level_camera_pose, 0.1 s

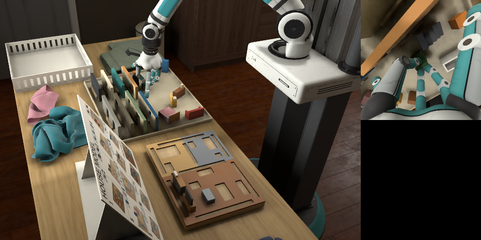R -111 826 1375, -9 99 8, 94 6 33, 6, tips 0 -11 146, 110 -36 131, 7 9 146, -7 9 147, -108 -35 134. Base. Camera 867, 2 60 80, 100 -3 0
R472706594491599508594506533006t500500500i500500500m500500500r500500500l500500500 B500500500

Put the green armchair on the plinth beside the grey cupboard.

R472706594491599508594506533000t500510495i494502505m494494495r506493495l505502504
